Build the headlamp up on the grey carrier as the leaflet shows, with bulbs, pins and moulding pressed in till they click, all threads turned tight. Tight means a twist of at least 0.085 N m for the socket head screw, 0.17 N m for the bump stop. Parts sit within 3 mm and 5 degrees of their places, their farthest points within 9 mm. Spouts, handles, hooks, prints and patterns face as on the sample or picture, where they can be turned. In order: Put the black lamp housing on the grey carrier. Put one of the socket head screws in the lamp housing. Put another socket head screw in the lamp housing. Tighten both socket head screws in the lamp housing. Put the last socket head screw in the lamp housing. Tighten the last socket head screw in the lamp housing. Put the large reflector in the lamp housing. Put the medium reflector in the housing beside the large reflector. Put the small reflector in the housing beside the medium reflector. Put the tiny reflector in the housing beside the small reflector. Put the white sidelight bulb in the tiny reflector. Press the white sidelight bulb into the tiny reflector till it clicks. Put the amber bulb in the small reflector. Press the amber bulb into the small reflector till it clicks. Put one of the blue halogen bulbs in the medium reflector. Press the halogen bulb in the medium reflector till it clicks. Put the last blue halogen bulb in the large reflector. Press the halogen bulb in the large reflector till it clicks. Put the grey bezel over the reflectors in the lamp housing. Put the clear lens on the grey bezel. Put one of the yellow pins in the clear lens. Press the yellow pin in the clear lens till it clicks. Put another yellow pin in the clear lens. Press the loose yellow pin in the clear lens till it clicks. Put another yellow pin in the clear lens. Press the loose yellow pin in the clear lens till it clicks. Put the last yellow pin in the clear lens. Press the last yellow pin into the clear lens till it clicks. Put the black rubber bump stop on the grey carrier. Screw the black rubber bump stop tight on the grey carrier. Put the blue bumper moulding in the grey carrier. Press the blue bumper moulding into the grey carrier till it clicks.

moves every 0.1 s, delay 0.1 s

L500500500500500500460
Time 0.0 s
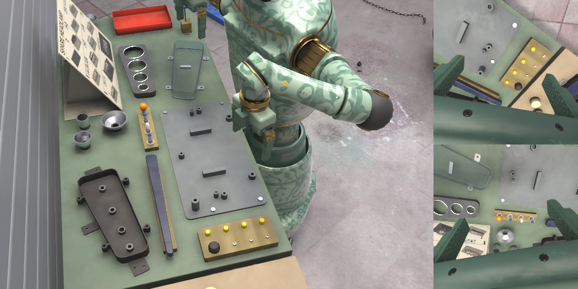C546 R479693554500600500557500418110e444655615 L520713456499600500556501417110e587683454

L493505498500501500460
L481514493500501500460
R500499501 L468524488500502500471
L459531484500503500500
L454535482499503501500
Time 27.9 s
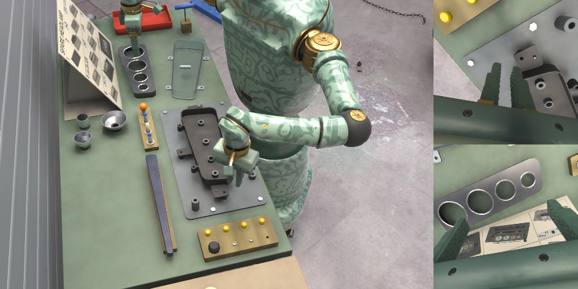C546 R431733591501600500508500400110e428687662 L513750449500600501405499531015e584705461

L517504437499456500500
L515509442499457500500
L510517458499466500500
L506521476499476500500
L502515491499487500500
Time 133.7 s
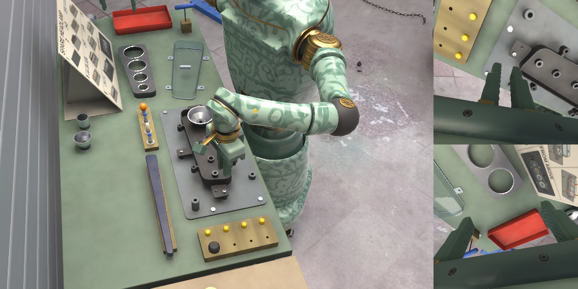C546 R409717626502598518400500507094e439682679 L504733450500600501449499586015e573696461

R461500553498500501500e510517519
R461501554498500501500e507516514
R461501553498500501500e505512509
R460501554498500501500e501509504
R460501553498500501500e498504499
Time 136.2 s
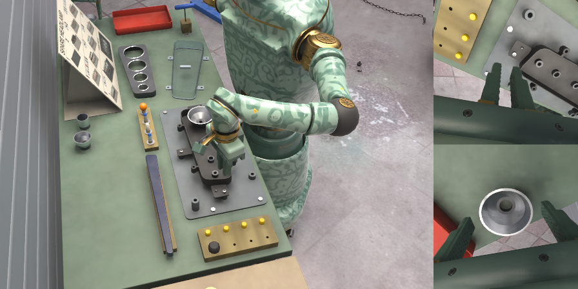C546 R365764683500600499400500506094e437702681 L504732451500600501449499586015e573696461

R500506500
hold
hold
hold
R500499500501500500476
hold
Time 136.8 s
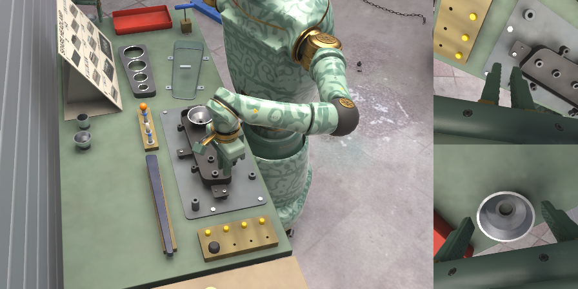C546 R365766683500600499400500506094e437703681 L504732450500600501449499586015e573696461

R500499500500500500500
hold
R501494500
R501486500
R501473500
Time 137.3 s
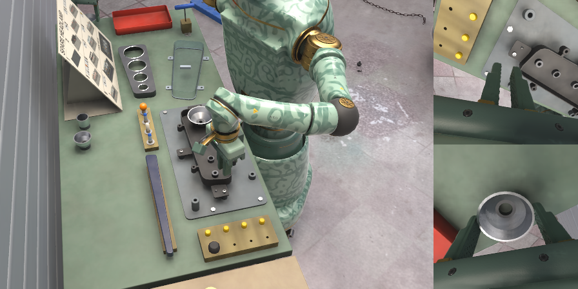C546 R365763683500600500400500506072e437703681 L503732450500600501449499586015e573696461

R501459500
R501448500
R500439500
R501435500
R502434499
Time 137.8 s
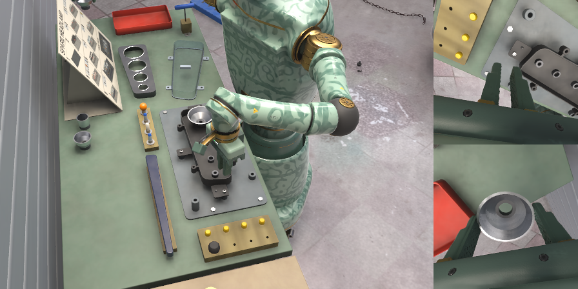C546 R365736683499600500400499506072e436695679 L504732450500600501449499586015e573696461

R507438491
R515446478e508475501
R525461464
R533479453500501499500
R537494448
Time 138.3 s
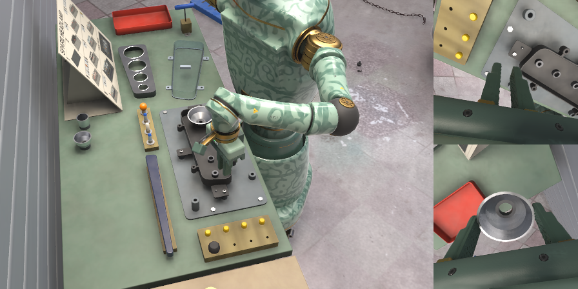C546 R374713670499600500400499507072e440687682 L504732450500600501449499586015e573696461

R538500445
R538500445
R539500445
R539500445
R539500444
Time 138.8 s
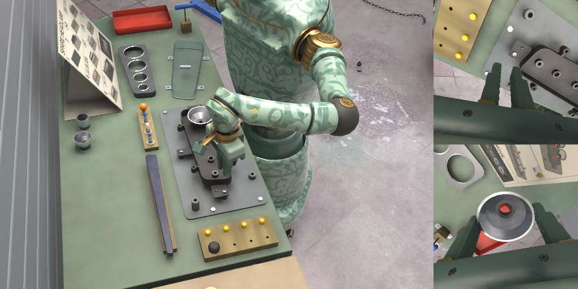C546 R394713642499600501400499507072e442691685 L504732450500600501449499586015e573696461

R538500444
R538500445
R539500445
R539500445
R539500444
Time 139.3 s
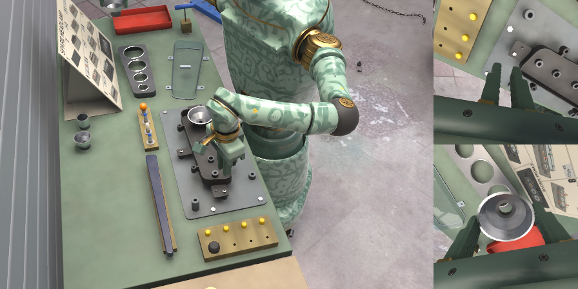C546 R414713614499600501400499507072e436687676 L504732450500600501449499586015e573696461

R539501444
R539501445
R539500445
R539500445
R539500444
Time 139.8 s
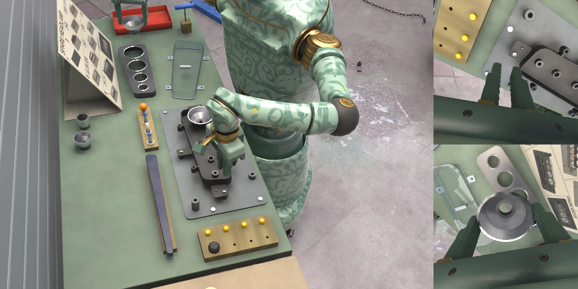C546 R434713586499600501400499507072e427681654 L504732450500600501449499586015e573696461

R539501444
R539501445
R540501445
R540500444499501500500
R539500445
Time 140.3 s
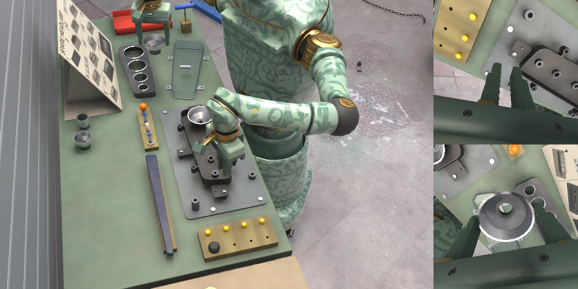C546 R454713558499600501400499508072e426678622 L504732450500600501449499586015e573696461

R539500445
R539501445
R539501445
R539501445
R539501446
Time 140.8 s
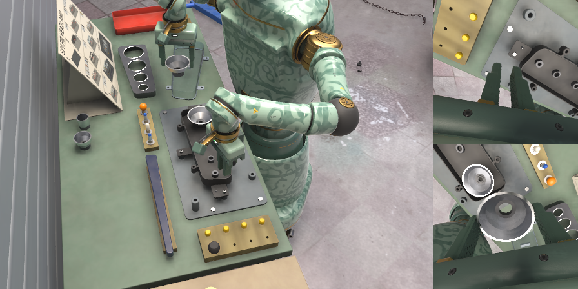C546 R473713530499600501400499508072e440675591 L504732450500600501449499586015e573696461

R538506447
R537514449
R530530458
R519548473e514535474
R509561487
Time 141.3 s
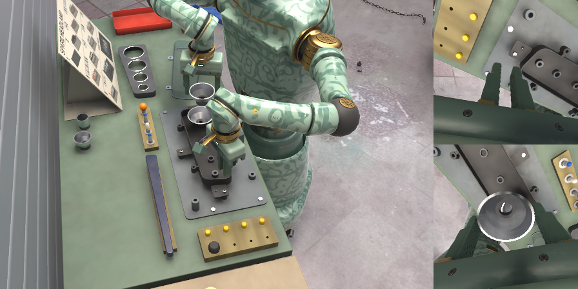C546 R489721509499600501400499508072e456677574 L504732450500600501449499586015e573696461

R504565496
R502556500
R501541501
R501524501
R501510501
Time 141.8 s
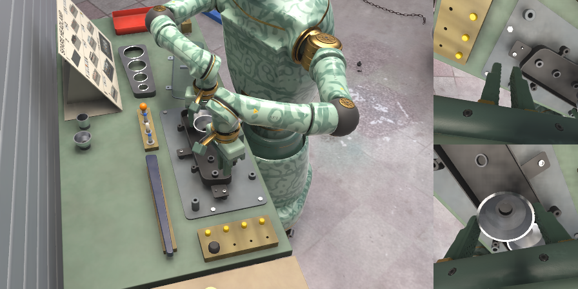C546 R491749507500600500400500508072e454698570 L504732450500600501449499586015e573696461

hold
hold
R500507500500501500500
R499514499
R500516499
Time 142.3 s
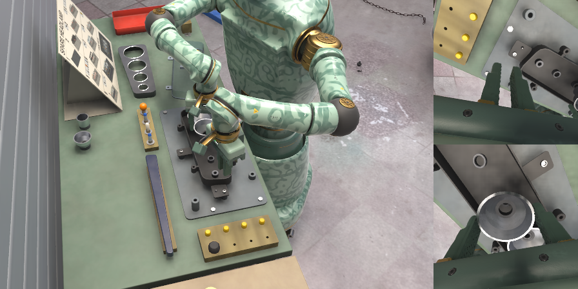C546 R490753507500600500400500509072e454700569 L504732450500600501449499586015e573696461

R500513500
R501511501
R500508501
R500504500
hold
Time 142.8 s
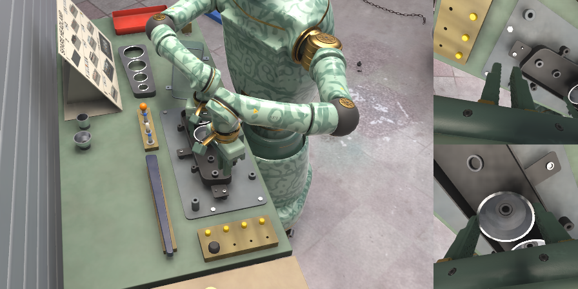C546 R490758507500600500400500509072e454703569 L504732450500600501449499586015e573696461

R501500501
hold
R500500501500500500512
hold
hold
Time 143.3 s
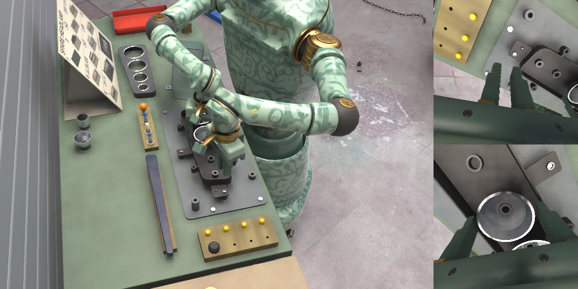C546 R490758507500600500400500509084e454703569 L504732450500600501449499586015e573696461

hold
R501498500
R501490500
R499480502
R493470509
R484468518
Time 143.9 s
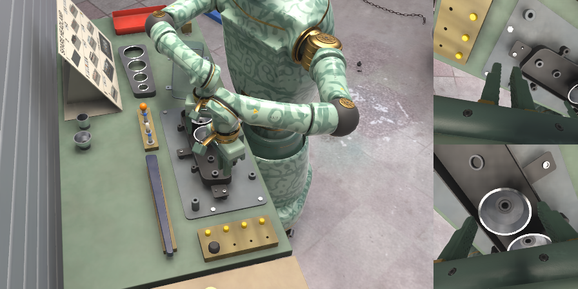C546 R489751508500600500400500509084e453699571 L504732450500600501449499586015e573696461

R471477532e469490528
R462491544
R457499550501500499500
R457500551
R457500551
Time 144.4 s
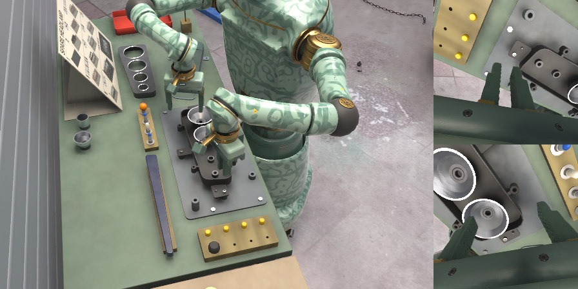C546 R470746529500600499400500509084e433696591 L503732450500600501449499586015e573696461

R457500551
R456500551
R457501551
R456501552
R456500552
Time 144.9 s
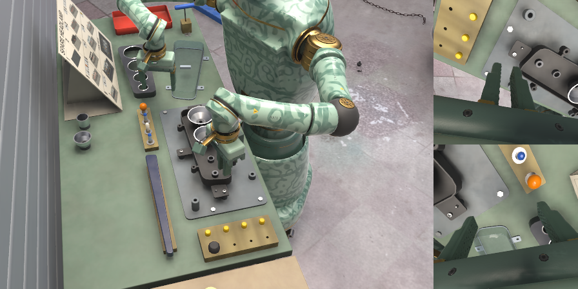C546 R447746554500600499400500509084e422696622 L504732450500600501449499586015e573696461

R457499551
R458500549
R466500540
R475500530
R486500516
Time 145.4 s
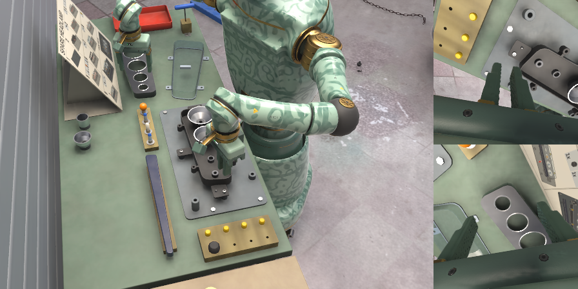C546 R428746576501600500400501509084e423696648 L504732451500600501449499586015e573696461

R495500506
hold
hold
hold
B502505500
B506515500
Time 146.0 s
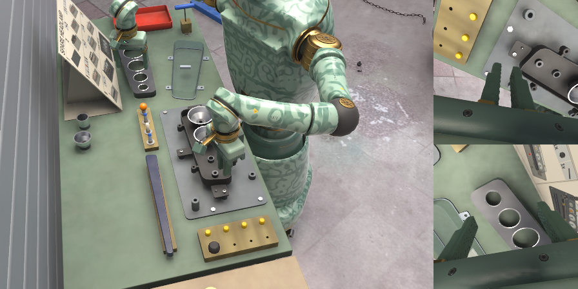C546 R427746577500600500400500509084e423696649 L504732450500600501449499586015e573696461

B511526500
B515536500
B517544500
B520550499
B521553499
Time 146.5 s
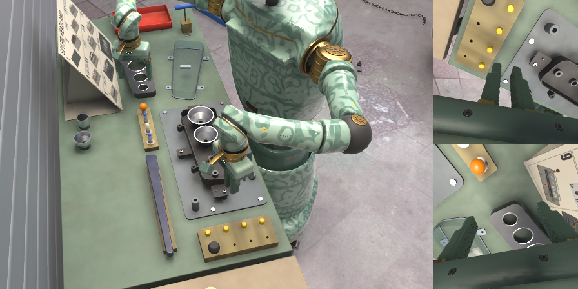C546 R432746560500600500400500509084e427696634 L509732433500600501449499586015e577696446

B522554499
B522554500
B520550500
B518545500
B515536499
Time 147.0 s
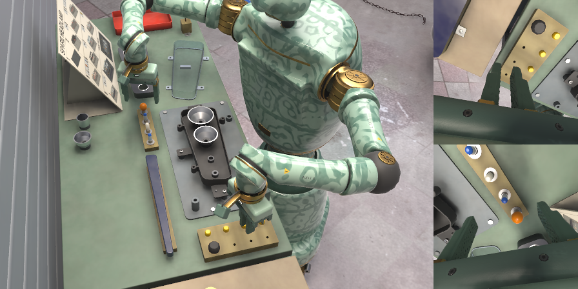C546 R441746529500600500400500509084e437696601 L518733402500600501449499586015e587696413

B511527500
B506517500
hold
hold
hold
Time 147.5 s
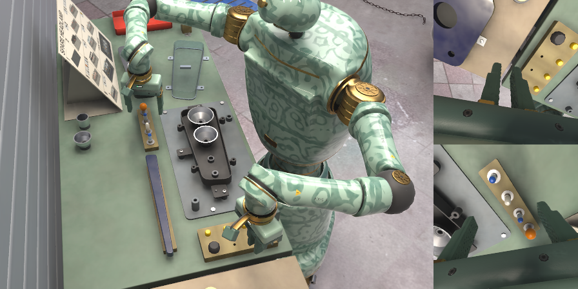C546 R444746521500600500400500509084e440696593 L520733394500600501449499586015e589696405

hold
L501500499
hold
hold
hold
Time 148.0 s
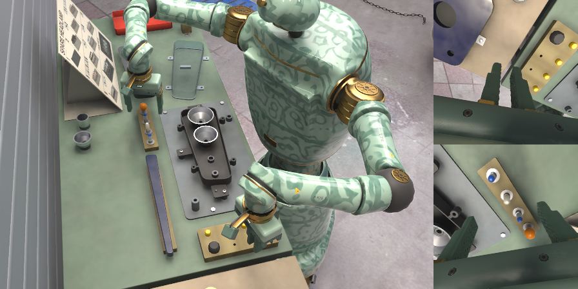C546 R444746521500600500400500509084e440696594 L520732395500600501449499586015e589696405

hold
R486501497500500500492
R469502494
R454503490
R445504488
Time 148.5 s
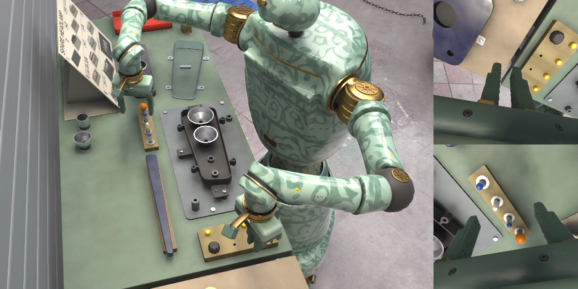C546 R433747519501600500400501509076e439695591 L520732395500600501449499586015e589696405

R441504487
R440504487
R440505488
R443507488
R456511491
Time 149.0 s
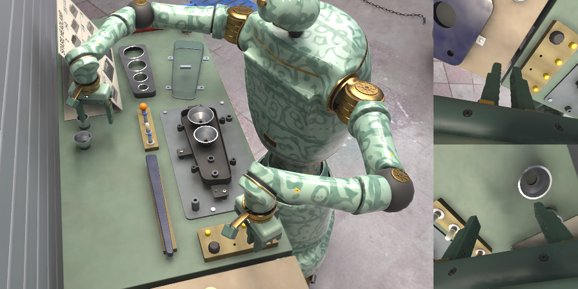C546 R402750511501600500400501509076e438696573 L520732395500600501449499586015e589696405

R471513494
R486509497
hold
hold
R500499501
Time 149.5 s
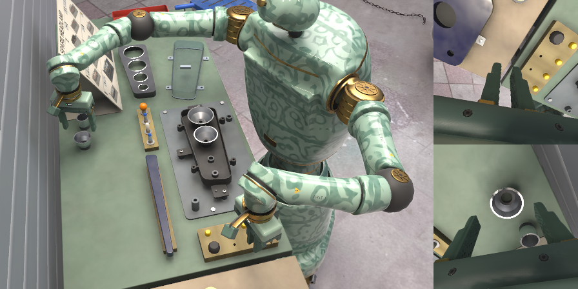C546 R394753509501600500400501509076e439698566 L520732395500600501449499586015e589696405

R500501501
R499510500
R499519500
R499524501
R500523501499500501500
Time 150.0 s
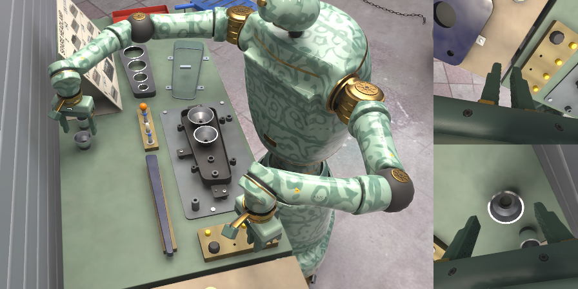C546 R394760509500600500400500509076e439701566 L520732395500600501449499586015e589696405

R501518501
R501512500
R500505500
hold
hold
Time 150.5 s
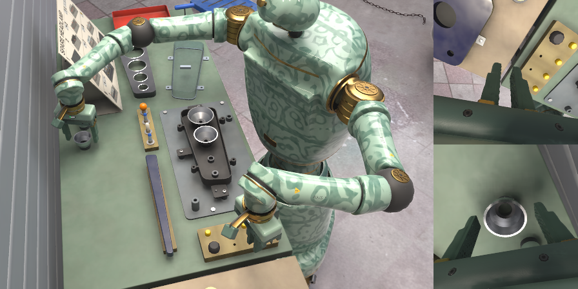C546 R394766509500600499400500509076e439704567 L520732395500600501449499586015e589696405

R501500501500500500475
hold
hold
R500499500
R500498500
R500490500
